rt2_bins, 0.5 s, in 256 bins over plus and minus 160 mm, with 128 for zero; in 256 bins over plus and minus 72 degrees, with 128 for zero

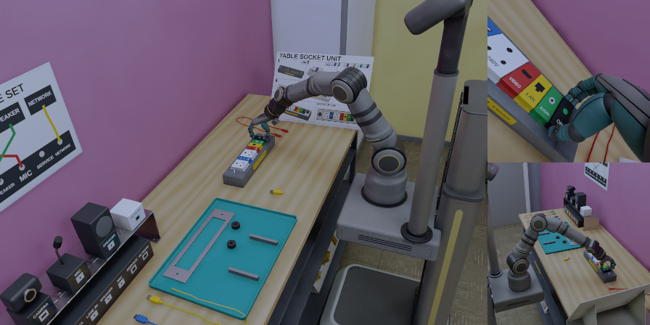R 561 -119 59, 2 -2 -100, 100 0 2, 44, tips 13 11 104, 18 67 105, 4 68 105. Base. Camera -51 1167 900, 40 -73 -56, -90 -42 -10

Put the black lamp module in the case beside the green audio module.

0 128 129 129 128 128 128 109 127 112 131 128 138 129 128 134 129 128 128 128
